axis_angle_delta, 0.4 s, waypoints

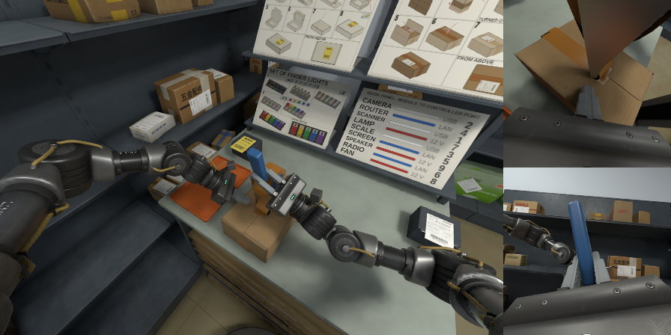R 496 -18 315, 42 77 49, 75 -59 30, 22. L 544 21 120, -10 -74 -67, -99 14 0, 0. Base. Head 0 45. Camera 129 0 697, 71 0 -71, 0 -100 0

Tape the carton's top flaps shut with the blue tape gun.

right position: -3.5 2.9 -0.9; rotation: -0.66 -0.75 0.01 3.5; gripper: 0.0
left position: 0.0 0.1 -0.7; rotation: 0.90 0.36 0.26 0.9; gripper: 0.0
base: 0.0 0.0 0.0
